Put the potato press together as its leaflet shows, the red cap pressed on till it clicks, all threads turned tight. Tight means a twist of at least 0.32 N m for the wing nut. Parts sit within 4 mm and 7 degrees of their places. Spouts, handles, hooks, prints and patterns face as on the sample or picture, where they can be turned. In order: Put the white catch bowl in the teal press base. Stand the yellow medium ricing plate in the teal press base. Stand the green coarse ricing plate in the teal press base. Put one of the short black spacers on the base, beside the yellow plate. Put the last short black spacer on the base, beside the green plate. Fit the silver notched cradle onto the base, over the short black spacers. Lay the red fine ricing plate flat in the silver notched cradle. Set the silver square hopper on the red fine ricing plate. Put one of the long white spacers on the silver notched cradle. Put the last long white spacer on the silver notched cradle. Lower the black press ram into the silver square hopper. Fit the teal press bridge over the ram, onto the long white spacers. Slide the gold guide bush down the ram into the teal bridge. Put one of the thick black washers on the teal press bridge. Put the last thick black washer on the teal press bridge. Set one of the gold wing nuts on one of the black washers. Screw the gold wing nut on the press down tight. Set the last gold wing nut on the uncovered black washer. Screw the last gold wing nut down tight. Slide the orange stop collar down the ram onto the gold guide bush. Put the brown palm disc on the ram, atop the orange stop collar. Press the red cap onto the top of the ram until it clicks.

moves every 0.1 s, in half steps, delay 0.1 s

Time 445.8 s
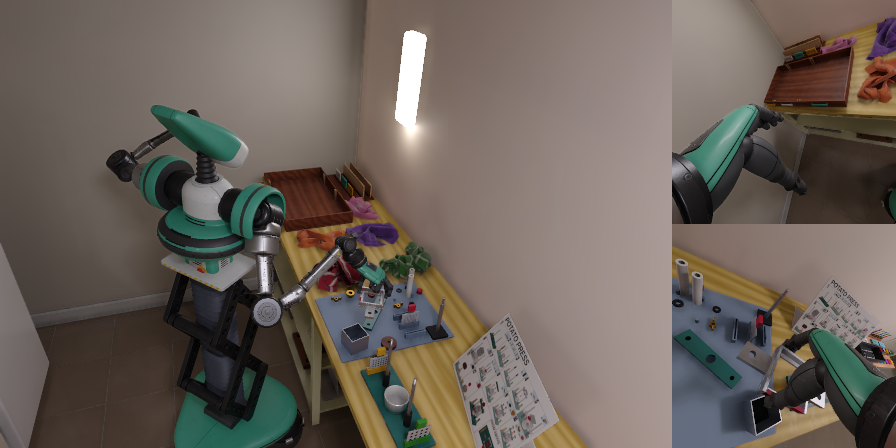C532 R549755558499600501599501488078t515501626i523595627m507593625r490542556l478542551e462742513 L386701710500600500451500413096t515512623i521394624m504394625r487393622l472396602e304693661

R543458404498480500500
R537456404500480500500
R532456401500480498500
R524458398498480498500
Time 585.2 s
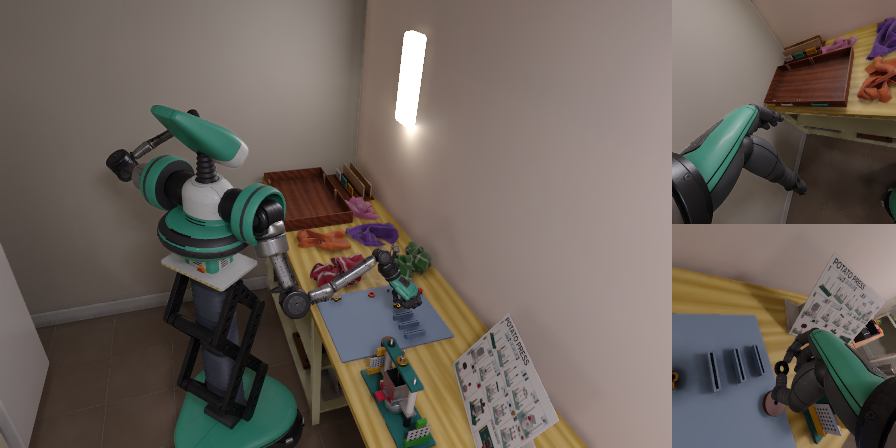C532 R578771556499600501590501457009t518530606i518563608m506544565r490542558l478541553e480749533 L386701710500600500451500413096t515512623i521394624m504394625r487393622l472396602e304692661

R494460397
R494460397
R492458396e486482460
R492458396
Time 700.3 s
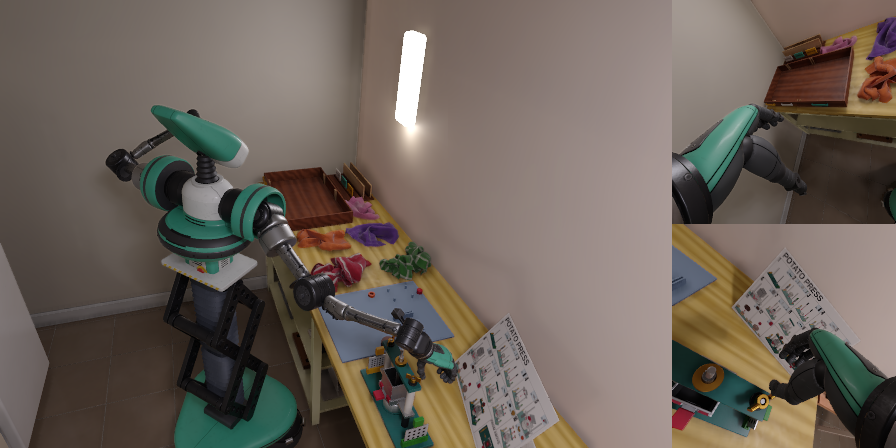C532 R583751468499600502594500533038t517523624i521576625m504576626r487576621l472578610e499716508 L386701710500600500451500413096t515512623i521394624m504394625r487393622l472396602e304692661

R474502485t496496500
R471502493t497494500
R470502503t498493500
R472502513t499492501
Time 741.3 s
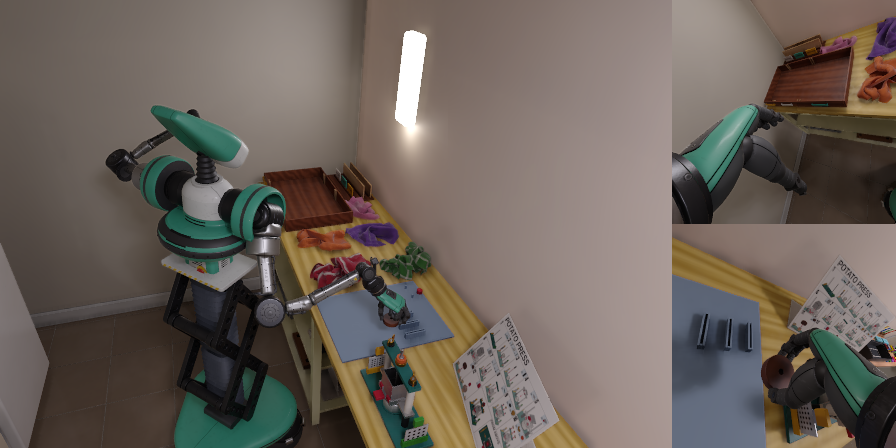C532 R565769547500600501598500482047t515513624i524574625m506575625r490542556l478542551e466745517 L386701710500600500451500413096t515512623i521394624m504394625r487393622l472396602e304692661

R501390478e538480484
R500394466
R498408443
R499426423
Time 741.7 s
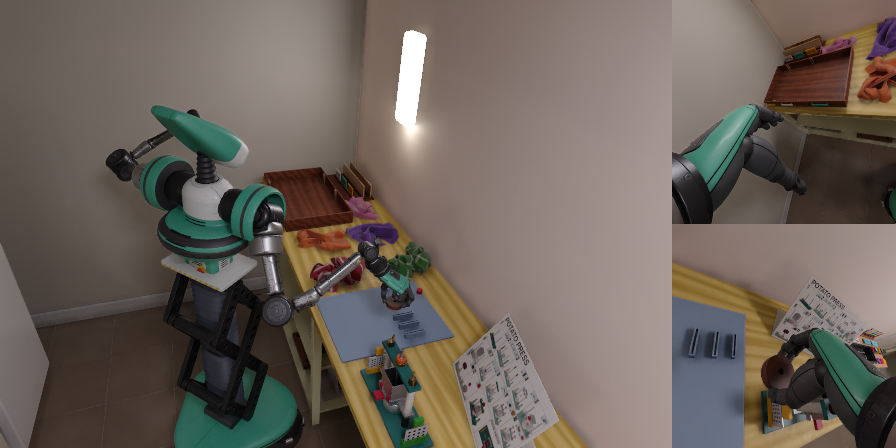C532 R565747540500600501598500482047t515513624i524574625m506575625r490543556l478542551e472741514 L387701710500600500451500413096t515512623i521394624m504394625r487393622l472396602e304692661

R499454403
R498476393500502500500
R497488387
R497488387t502516498
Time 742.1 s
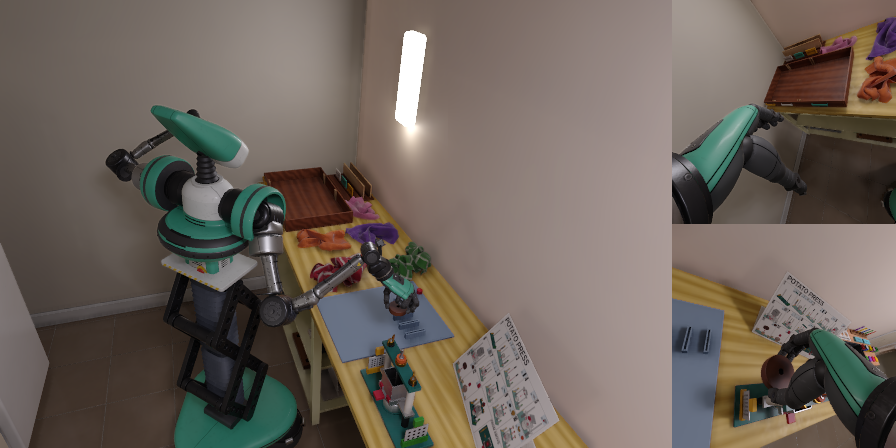C532 R564740518500600502598501481047t515513624i524574625m506575625r490543556l478542551e471738511 L386701710500600500451500413096t515512623i521394624m504394625r487393622l472396602e304692661

R497488389
R498490393
R499492403
R498496415
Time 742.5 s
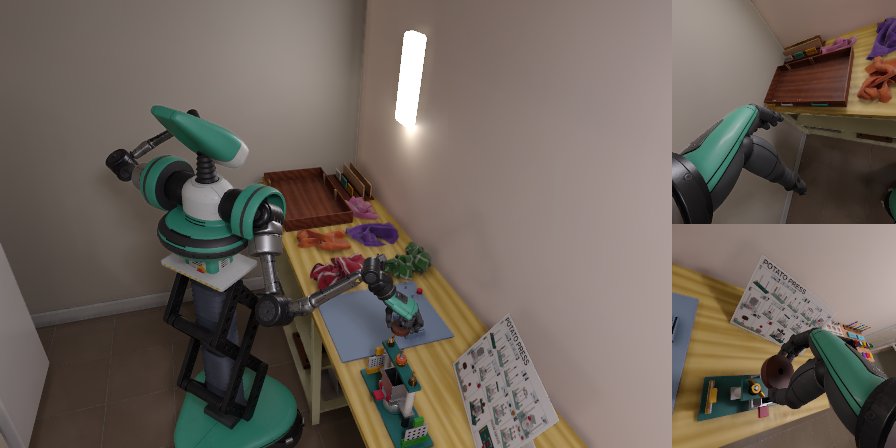C532 R564738495500600502598501482047t515513624i524574625m506575625r490543556l478542551e470735507 L386701710500600500451500413096t515512623i521394624m504394625r487393622l472396602e304692661

R497504437
R499510458
R501508478
hold
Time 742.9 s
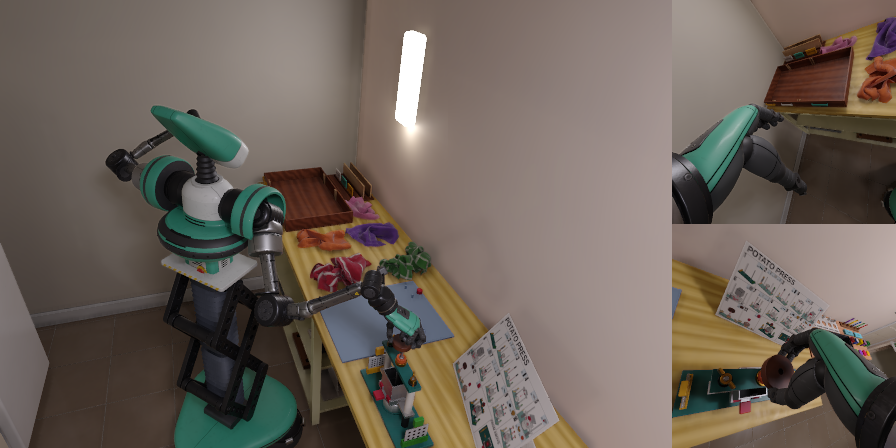C532 R564739485500600502598501481047t515513624i524574625m506575625r490543556l478542551e470733506 L386701709500600500451500413096t515512623i521394624m504394625r487393622l472396602e304692661

hold
hold
hold
R500502500
R502506500498500500500e494498495
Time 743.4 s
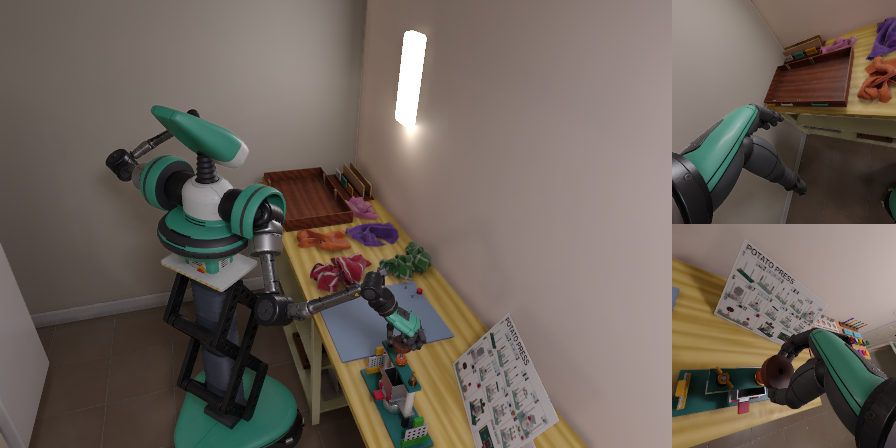C532 R564739485500600502598500481047t515513624i524574625m506575625r490543556l478542551e470733506 L386701710500600500451500413096t515512623i521394624m504394625r487393622l472396602e304692661

R502510500
R502510500498500500500
R502510500
R500512500
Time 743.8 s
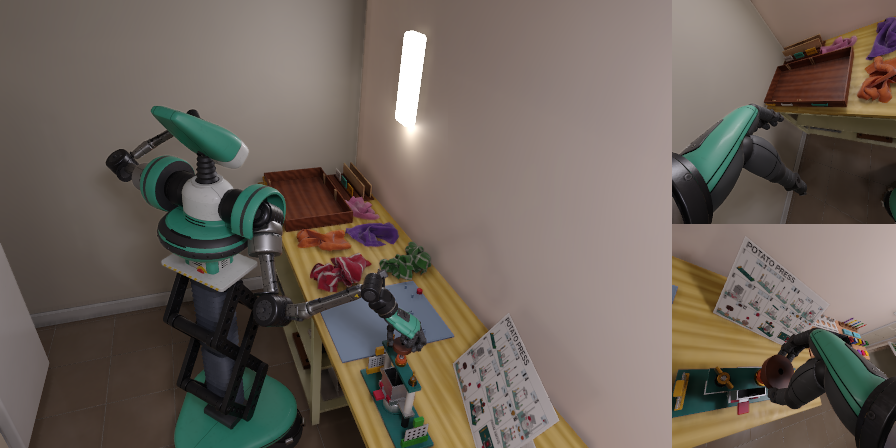C532 R564741485500600500598500481047t515513624i524574625m506575625r490543556l478542551e469734506 L386701710500600500451500413096t515512623i521394624m504394625r487393622l472396602e304692661

R500512500
R500510500
R500510500
R500512500
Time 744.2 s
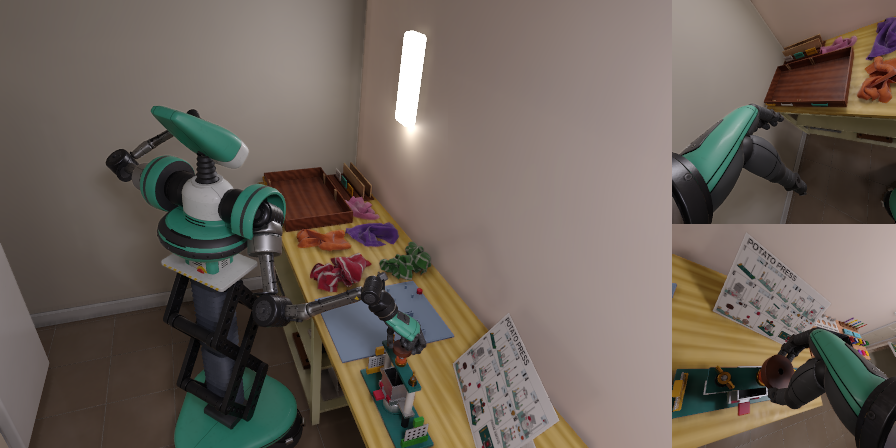C532 R564744485500600500598500481047t515513624i524574625m506575625r490543556l478542551e468734506 L386701710500600500451500413096t515512623i521394624m504394625r487393622l472396602e304692661

R500512500
R500510500
R500510500
R500512500
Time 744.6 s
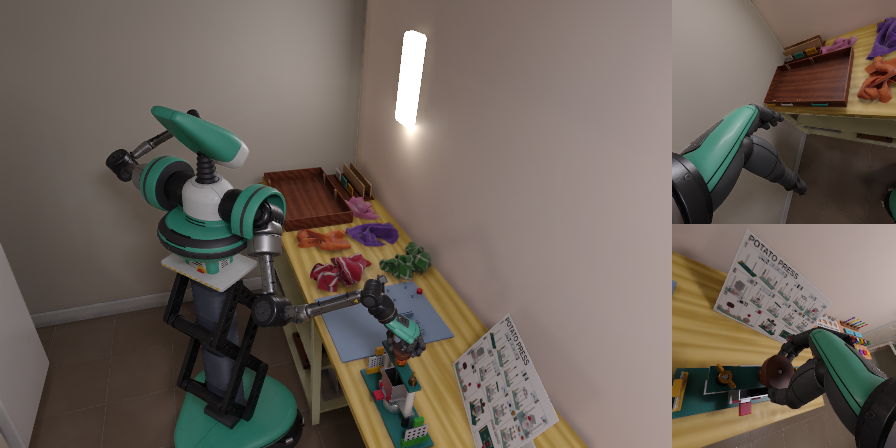C532 R564746485500600500598500481047t515513624i524574625m506575625r490543556l478542551e468735507 L386701710500600500451500413096t515512623i521394624m504394625r487393622l472396602e304692661

R500512500
R500510500
R500510500
R498508500
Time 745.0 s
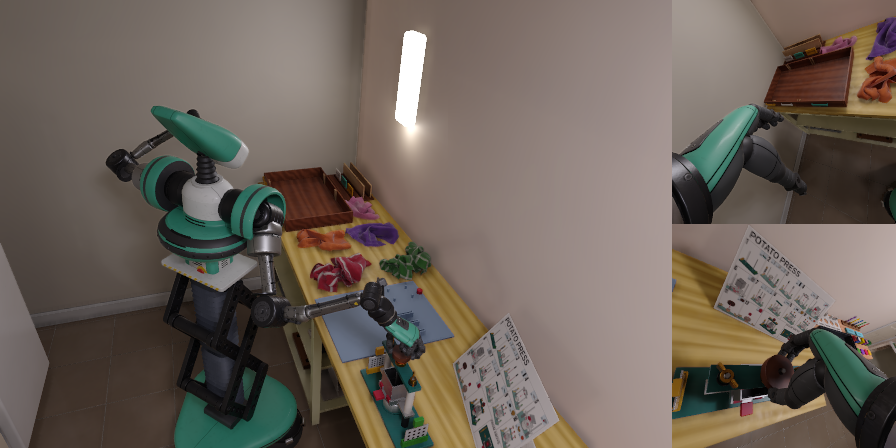C532 R565749485500600500598500481047t515513624i524574625m506575625r490543556l478542551e467736507 L386701710500600500451500413096t515512623i521394624m504394625r487393622l472396602e304692661

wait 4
Rt500510499i499494499m500495498
Rt500502500i500499500m500499500
Rt500499500i500501500m500501500
Rt500499500i500501500m500502500
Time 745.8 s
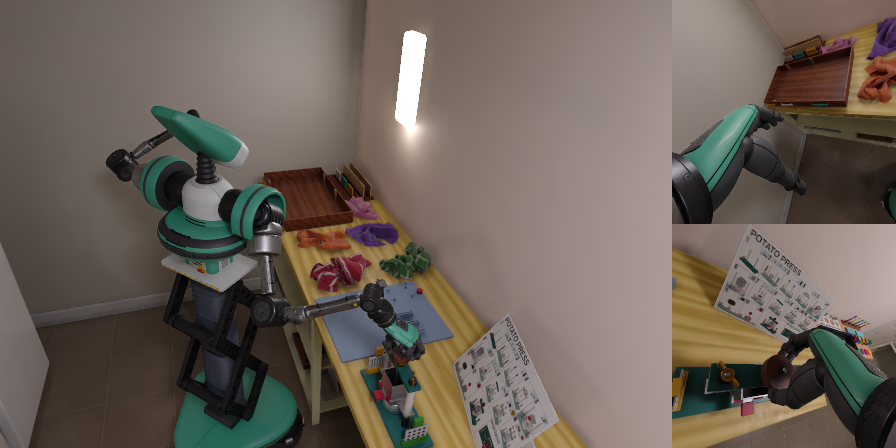C532 R564750485500600500598500481050t515511624i524576625m506576625r490543556l478542551e466736508 L386701710500600500451500413096t515512623i521394624m504394625r487393622l472396602e304692661

Rt500498500i500502500m500502500
Rt500498500i500502500m500502500
Rt500494500i500509500m500508500r500499502l500499501
Rt500496500i500509500m500509500r500497503l500498504
Rt500499500r500499505l500499503
Rr500499503l501499505
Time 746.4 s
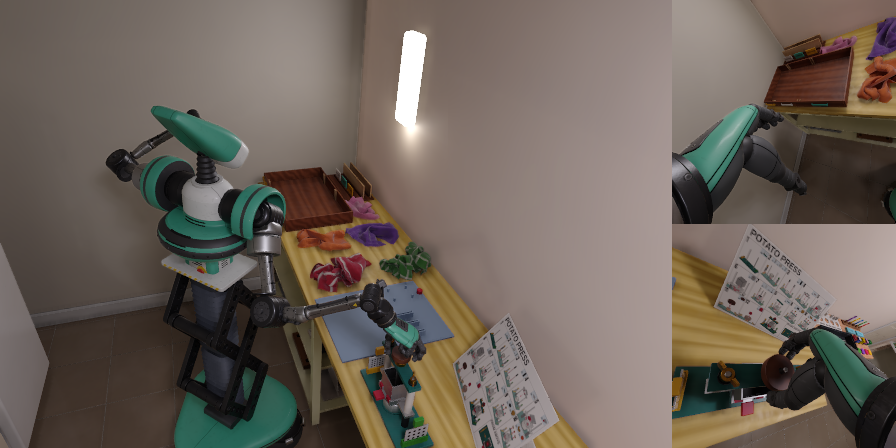C532 R564750485500600500598500481064t515506624i524585626m506585625r490541558l478540554e466736508 L386701710500600500451500413096t515512623i521394624m504394625r487393622l472396602e304692661

Ri499501500r500500502
Rr500500502l501499504
Rr500500502l500500502
Rr500500502l500500502
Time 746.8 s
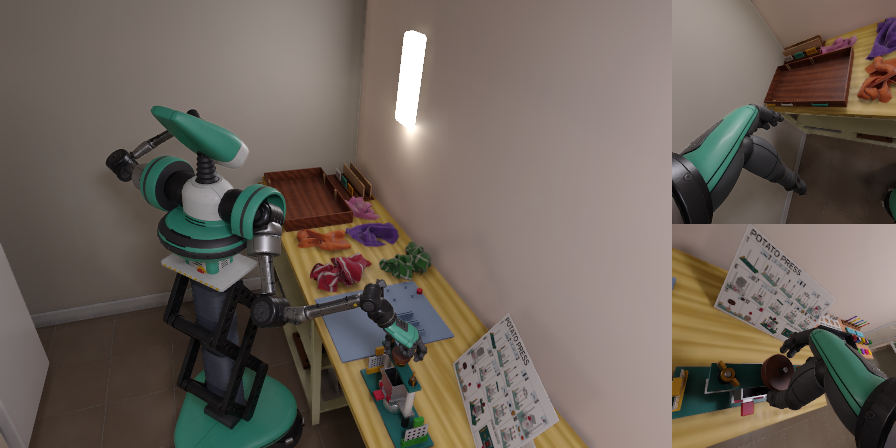C532 R564750485500600500598500481064t515507624i523586626m506586625r490541563l478539559e466736508 L386701710500600500451500413096t515512623i521394624m504394625r487393622l472396602e304692661

Rr500500502
R500490500r500500502
R500466500r500500502
R503448510t500504500i500497500m500496500
R512456540500498500500t500510500i500491500m500491500
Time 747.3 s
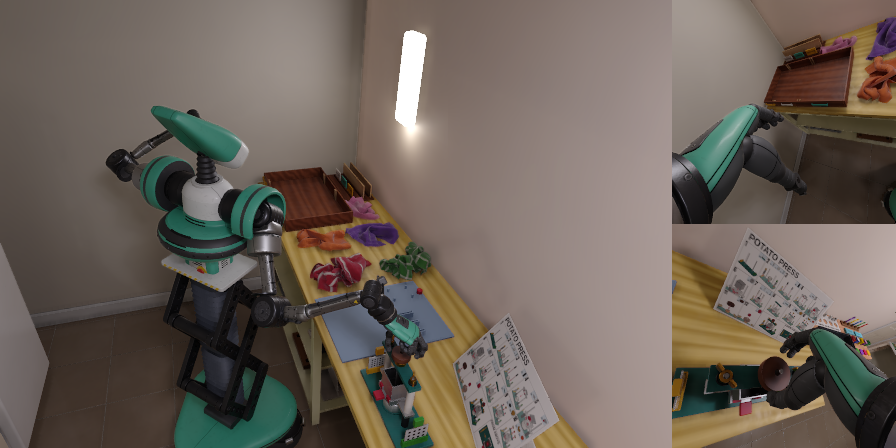C532 R564745485500600500598500481064t515507624i523586626m506586625r490541565l479539560e467735507 L386701710500600500451500413096t515512623i521394624m504394625r487393622l472396602e304692661

R520480571500496500500t500511500i500489500m500489500
R526512592500496500500t500504500i500499500m500498500l500500499
R529532600500496500500t500499500i500499500m500499500l501500500
R530540604500494500500t500502500i500497500m500498500
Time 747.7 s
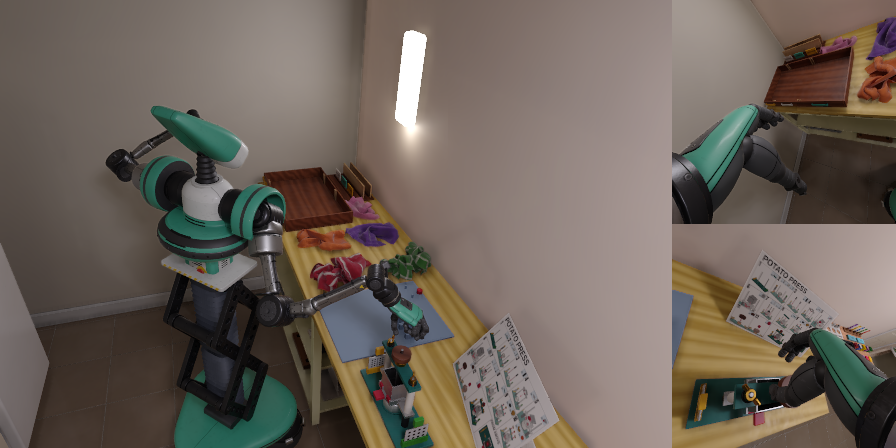C532 R569744503500600500599500484048t515516624i523579626m506578625r490541566l479539559e471737509 L386701710500600500451500413096t515512623i521394624m504394625r487393622l472396602e304692661

R530540604502494500500t500504500i500496500
R528538602502494500500t500501500i500499500m500499500
R528538602500494500500t500501500i500498500m500499500e520508518
R528540602500494500500t500506499i500496499m500497499r500500499l500500499
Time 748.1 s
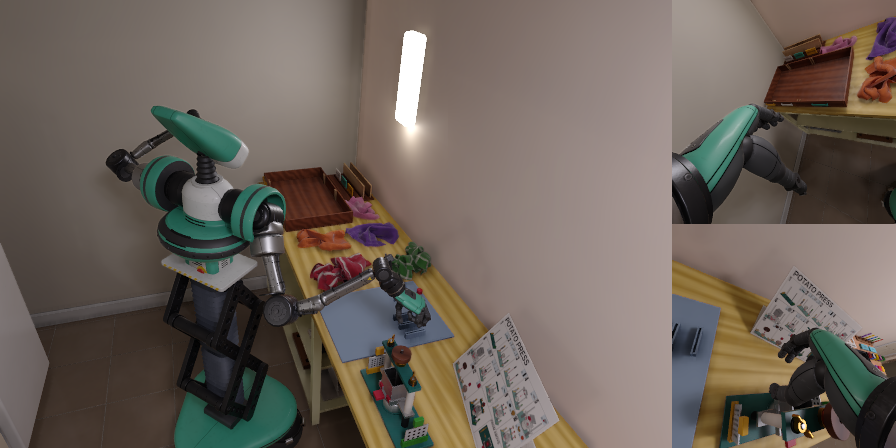C532 R576753525500600500599500488042t515518624i523575626m506575625r490541566l479539560e475740514 L386701710500600500451500413096t515512623i521394624m504394625r487393622l472396602e304692661

R528540602502494500500t500501500i500499500m500499500r500499500l499500500
R530540602502494500500
R530538602500494500500
R528540602500494498500l501500500
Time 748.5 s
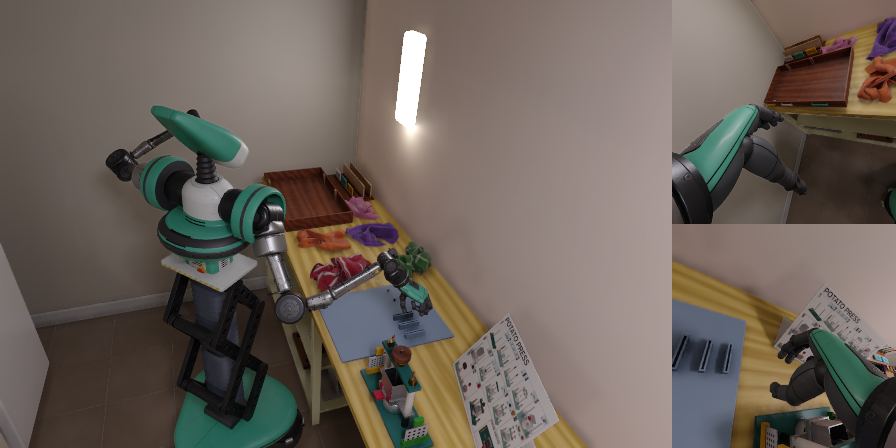C532 R581760544499600500600501492039t515520624i523574626m506574625r490540566l478539560e480741518 L386701710500600500451500413096t515512623i521394624m504394625r487393622l472396602e304692661

R528540602502494498500
R528538602502494500500e542500535
R528538602500494500500
R528538602500494498500
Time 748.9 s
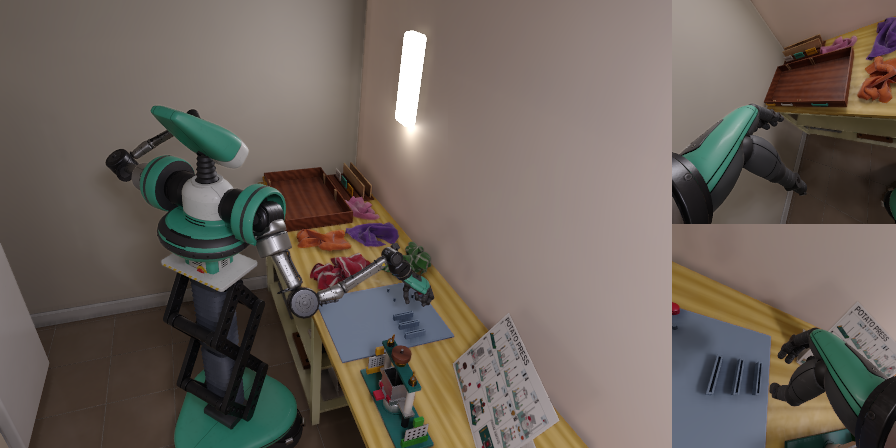C532 R588770569499600499600501496040t515519624i523574626m506574625r490540566l479539559e492742528 L386701710500600500451500413096t515512623i521394624m504394625r487393622l472396602e304692661

R528538602502494498500
R528540602502494500500
R528540602500494500500
R528540604502494500500
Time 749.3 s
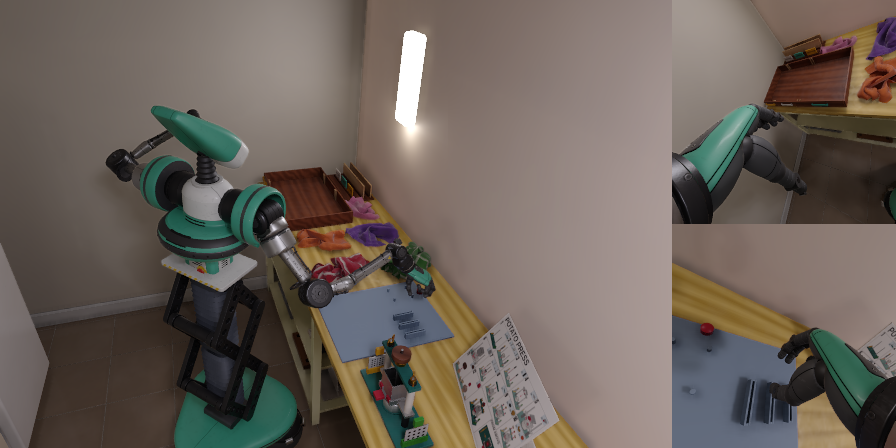C532 R595778590499600499600501501040t515519624i523574626m506574625r490540566l479539559e501741541 L386701710500600500451500413096t515512623i521394624m504394625r487393622l472396602e304692661

R528538604502494498500
R528540602502496498500
R527540596502496500500
R522540585500494500500
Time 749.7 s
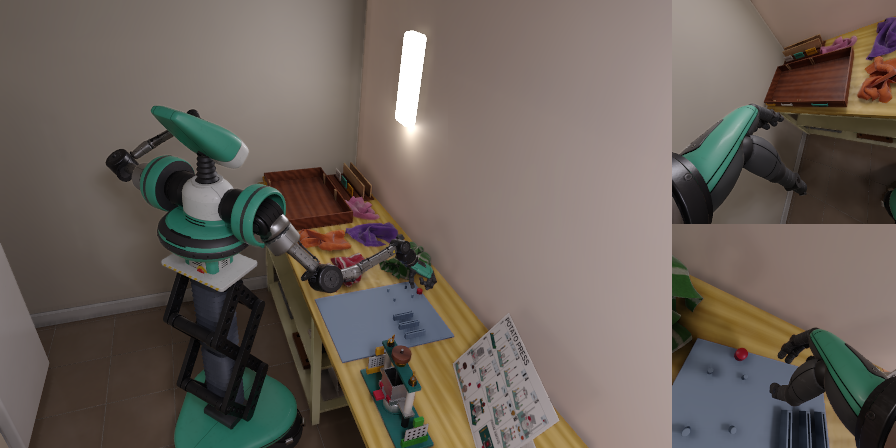C532 R601786611499600500600501504040t515519624i523574626m506574625r490540566l479539559e507739559 L387701710500600500451500413096t515512623i521394624m504394625r487393622l472396602e304692661

R518540569
R511540546502498498500
R505534525502498498500
R499522510
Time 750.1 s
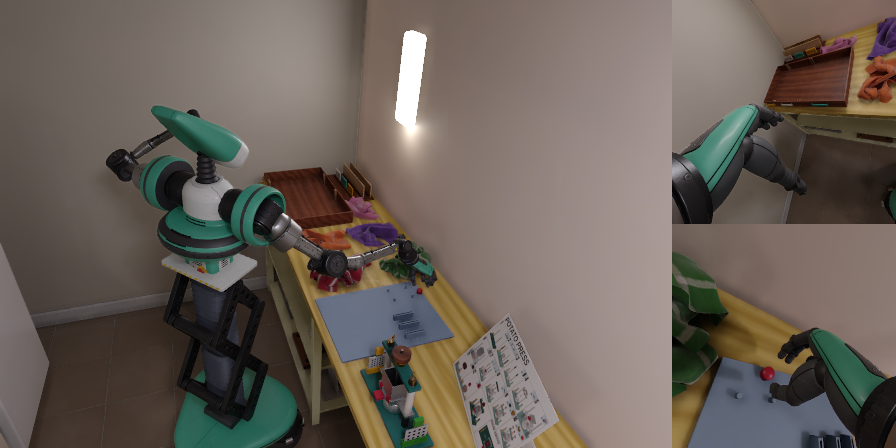C532 R604793621500600499600500506040t515519624i523574626m506574625r490540566l479539559e510735570 L387701710500600500451500413096t515512623i521394624m504394625r487393622l472396602e304692661

hold
hold
hold
hold
R500512500
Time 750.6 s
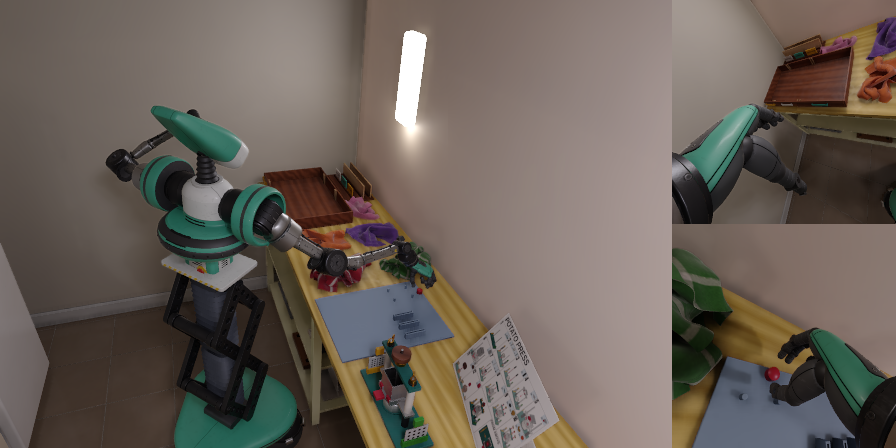C532 R604795622501600500600499506040t515519624i523574626m506574625r490540566l479539559e510735572 L386701710500600500451500413096t515512623i521394624m504394625r487393622l472396602e304692661

R502524498502500502500
R500526498
R500522500
hold
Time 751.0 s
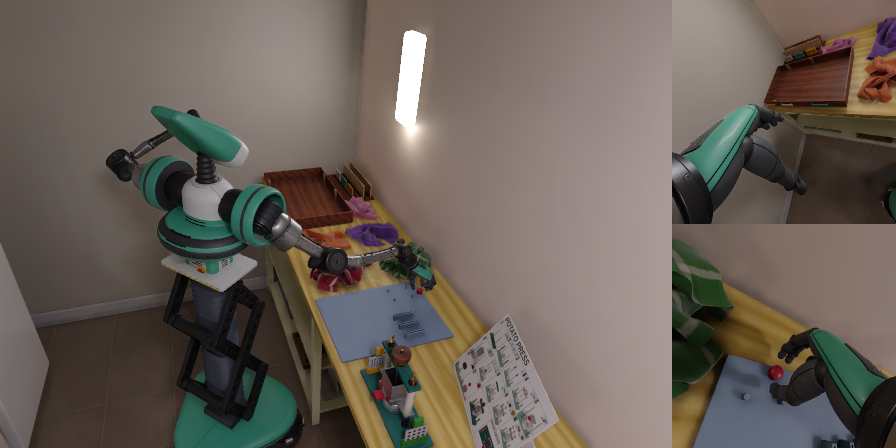C532 R605799621499600500600500506040t515519624i523574626m506574625r490540566l479539559e510734574 L387701710500600500451500413096t515512623i521394624m504394625r487393622l472396602e304692661

R500504500
hold
Rt500505500i500494500m500495500
hold
Rt500505500i500494500m500495500
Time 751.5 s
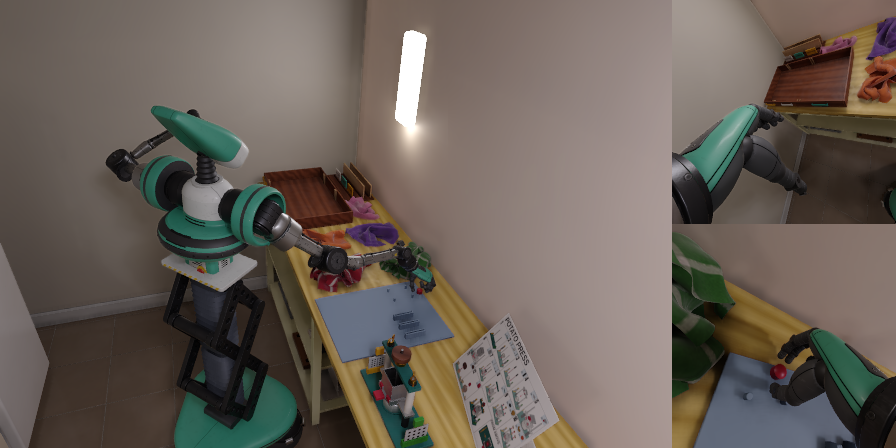C532 R605800621500600501600500506038t515520624i523573626m506573625r490540566l479539559e510734574 L386701710500600500451500413096t515512623i521394624m504394625r487393622l472396602e304692661

Rt500504500i500494500m500495500
Rt500504500i500494500m500495500
Rt500504500i500494500m500495500
Rt500505500i500494500m500495500
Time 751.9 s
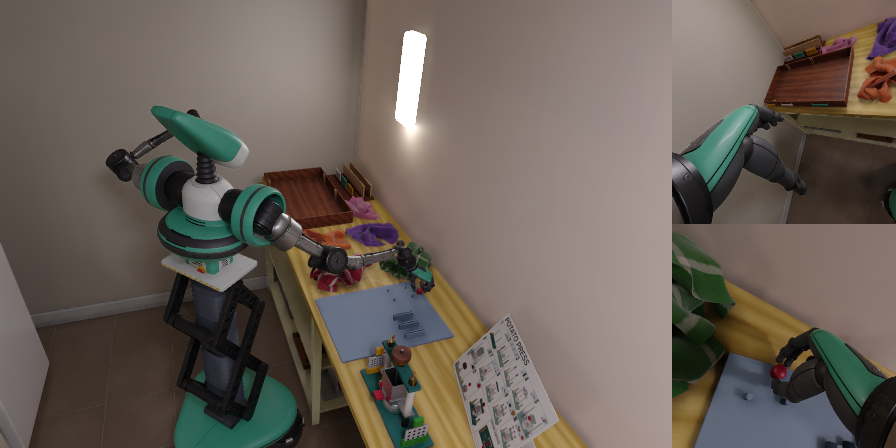C532 R605800621500600501600500506023t515527624i523563626m506565625r490540566l479539559e510734574 L386701710500600500451500413096t515512623i521394624m504394625r487393622l472396602e304692661

Rt500505500i500494500m500495500
Rt500500499i500499499m500498500
Rt501512496i499493497m500495497r500501499l500500499
Rt502524492i498488495m499491495r500500497l500500497
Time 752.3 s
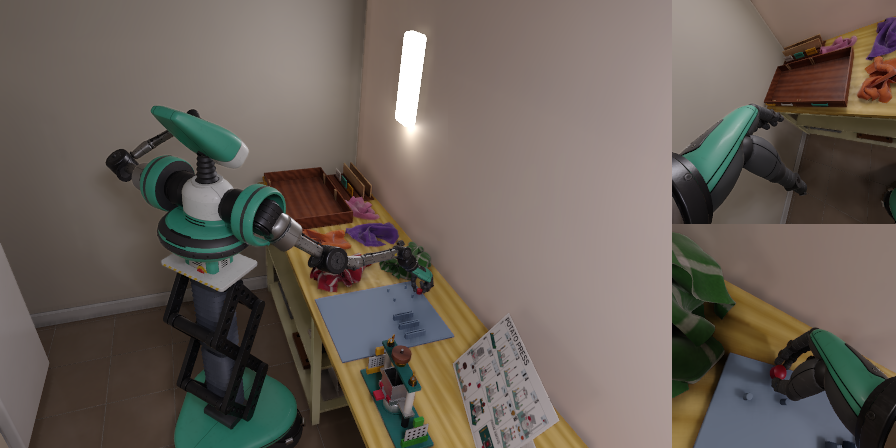C532 R605800621500600501600500506019t515527625i524561626m506562626r490540566l479539559e510734574 L386701710500600500451500413096t515512623i521394624m504394625r487393622l472396602e304692661

Rt504532487i497484494m499487493
Rt504531488m499487494r500500497l501500497
Ri497484494r500500497
Rr500500497l501501498
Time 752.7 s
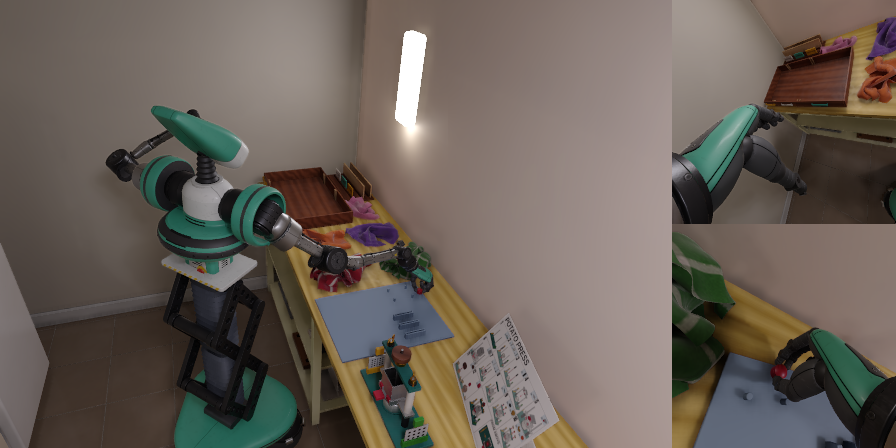C532 R605801621500600500600500506015t515530624i524560625m506561624r490540562l479539556e510734574 L386701710500600500451500413096t515512623i521394624m504394625r487393622l472396602e304692661

Rr500500497l500500498
hold
R500484500t503529488r500501497l500500498
R500458500
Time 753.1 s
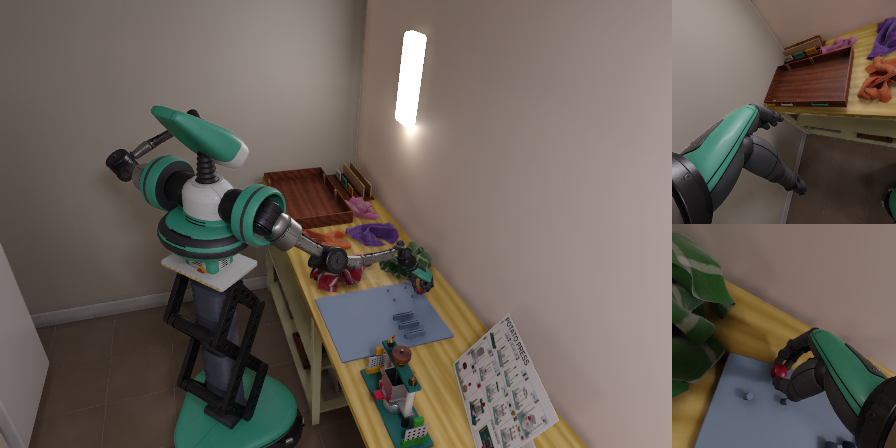C532 R605801621500600500600500506015t515530624i524560625m506561624r491540559l479539554e510734574 L386701710500600500451500413096t515512623i521394624m504394625r487393622l472396602e304692661

R499430494
R496410483r499501499l500501499
R489414456
R478436425
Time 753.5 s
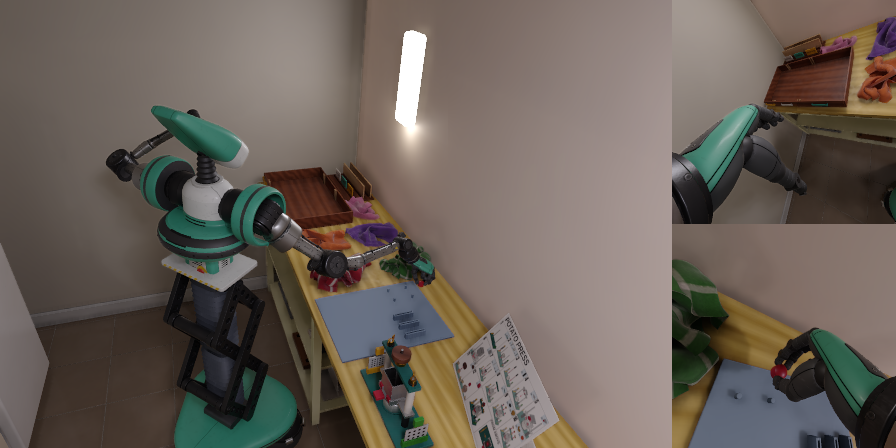C532 R604785619500600501600500506015t515531624i524560626m506561625r490541557l479540552e509737565 L386701710500600500451500413096t515512623i521394624m504394625r487393622l472396602e304692661

R471454402i497483493r500502499l500501499
R470462394
R470462392
R470462392
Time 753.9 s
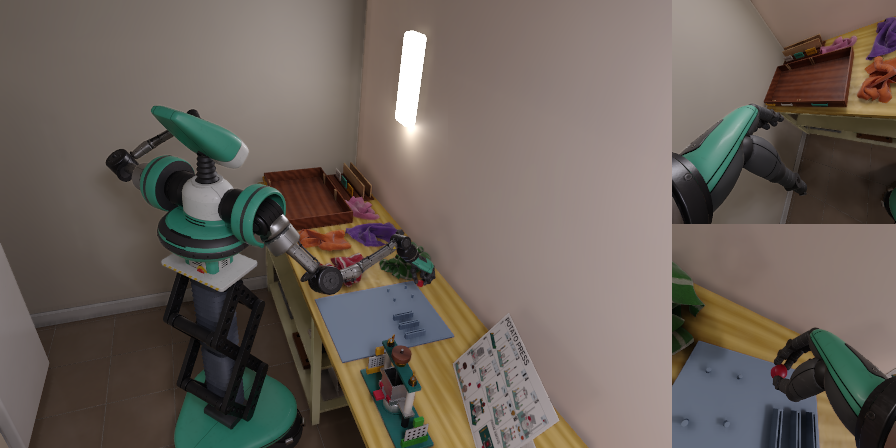C532 R597775599500600501600500507014t514531624i526558625m505562625r490543556l478541551e503740545 L387701709500600500451500413096t515512623i521394624m504394625r487393622l472396602e304692661

R470464394e465498419
R468464394
R470462392
R470464392
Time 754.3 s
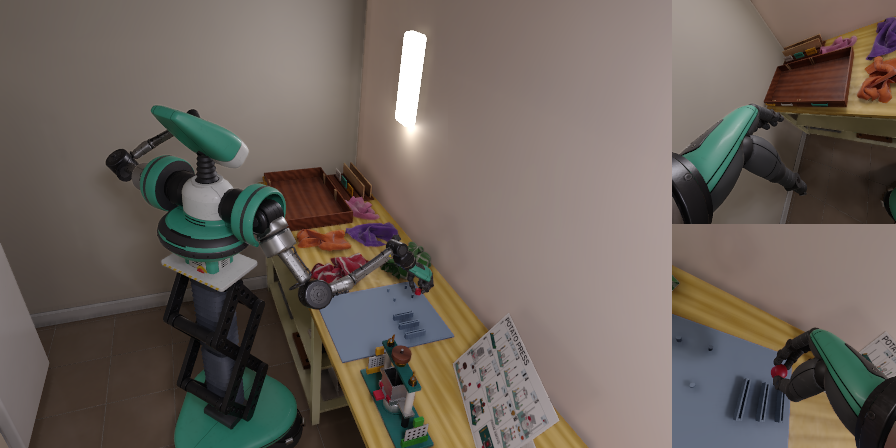C532 R591769580500600501600500507014t514531624i526558625m505562625r490543556l478542551e497740532 L386701710500600500451500413096t515512623i521394624m504394625r487393622l472396602e304692661

R470464392
R470464392t505529489m500486494
R470464394
R470464394
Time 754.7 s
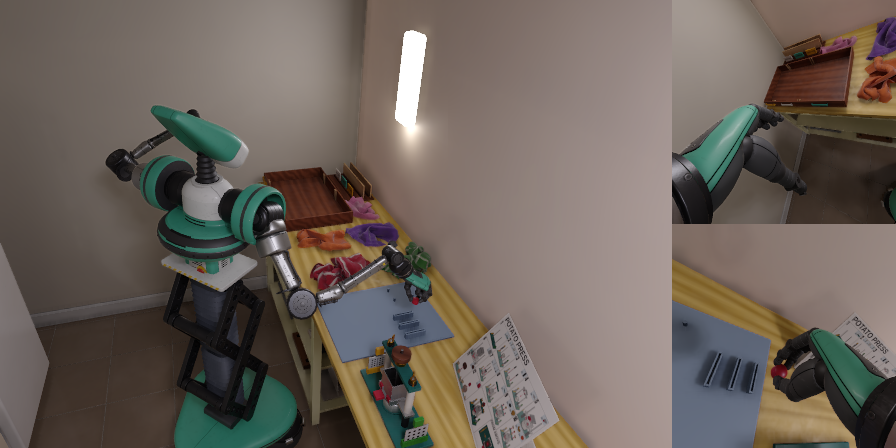C532 R585761558499600502600500507014t514531624i526558625m505562625r490543556l478542551e487740522 L386701710500600500451500413096t515512623i521394624m504394625r487393622l472396602e304692661

R470464394
R470464394
R470464396
R470462396
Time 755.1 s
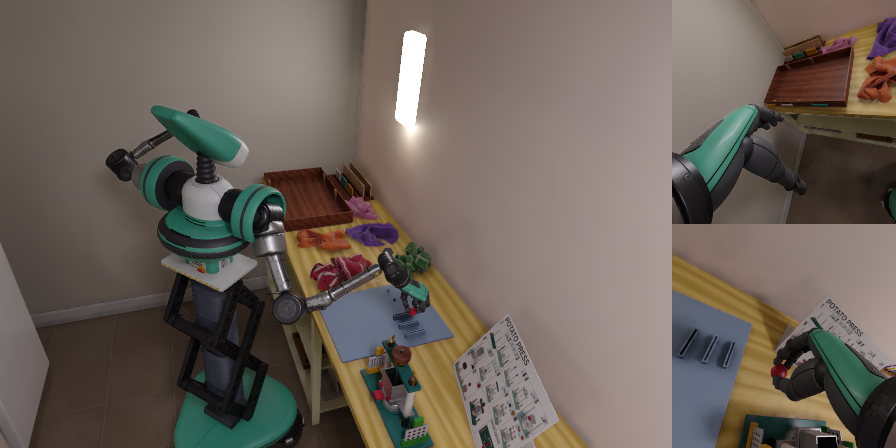C532 R578753536499600502600501508014t515531624i526558625m506562625r490543556l478542551e479740516 L386701710500600500451500413096t515512623i521394624m504394625r487393622l472396602e304692661

R470464396e477482471
R470464396i494483493m500485493
R470464396
R470464396
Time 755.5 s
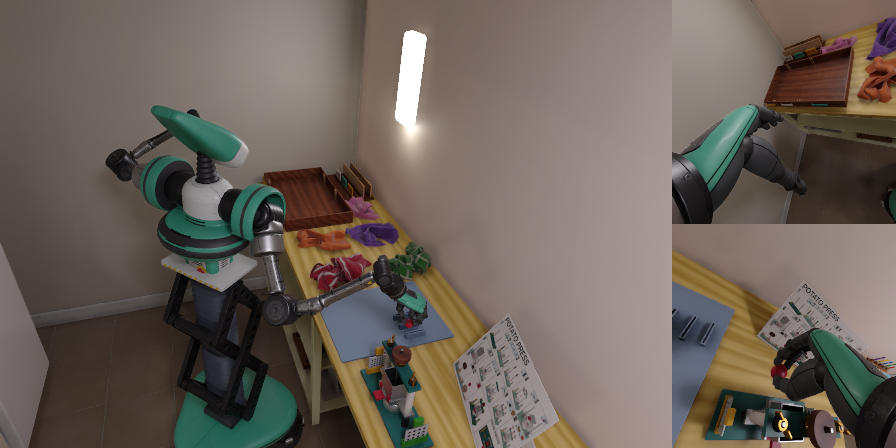C532 R572745513499600502600501508015t515531624i525559625m506562625r490543556l478542551e474736510 L386701710500600500451500413096t515512623i521394624m504394625r487393622l472396602e304692661

R473466402t505529488i498483493m499486493
R476472415
R480482431498502500500
R486494448
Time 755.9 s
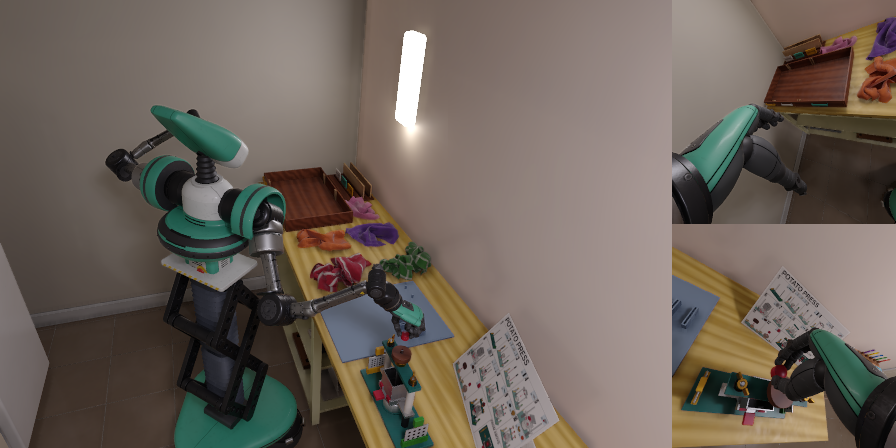C532 R565738491499600502600500508014t517530624i525559625m505561624r490543556l478542551e472731505 L386701710500600500451500413096t515512623i521394624m504394625r487393622l472396602e304692661

R492502467t501529488i496483493
hold
R498500498
hold
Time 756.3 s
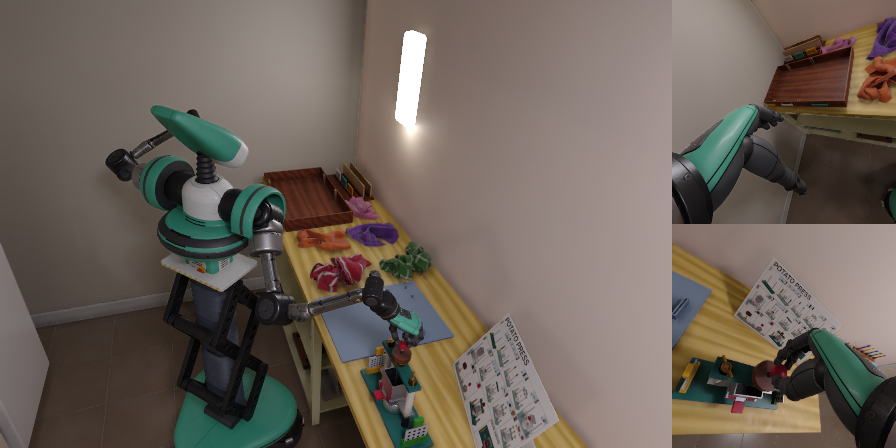C532 R564738485500600502600500507014t517531624i525559625m505561624r490543556l478542551e471731504 L386701710500600500451500413096t515512623i521394624m504394625r487393622l472396602e304692661

hold
hold
R502502500501500506500
R506506501502500514500
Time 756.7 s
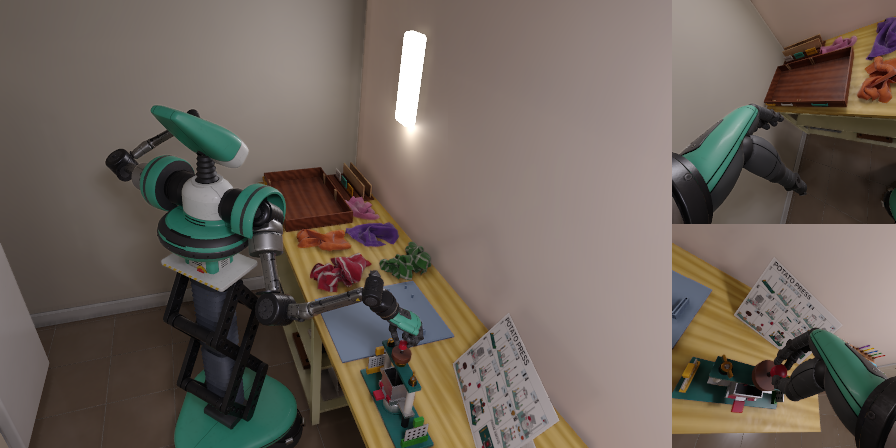C532 R563738485498600502600502507014t516531624i525559625m505561624r490543556l478542551e472730504 L386701710500600500451500413096t515512623i521394624m504394625r487393622l472396602e304692661

R508510501504500519500
R506512501504500515500
R504512500503500508500t501529488i495482492
R502510502501500506500
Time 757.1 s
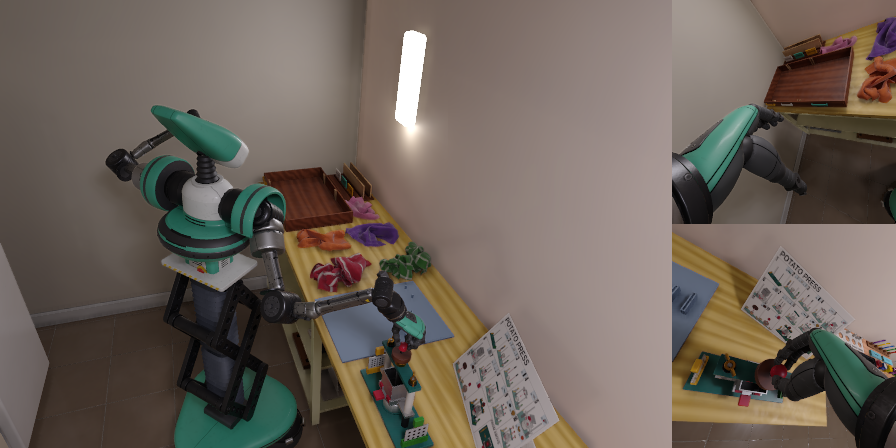C532 R564741485487599505599512507014t516531624i525559625m505561624r490543556l478542551e476727502 L387701710500600500451500413096t515512623i521394624m504394625r487393622l472396602e304692661

R500510500
R500510500
R500512500
R500512500
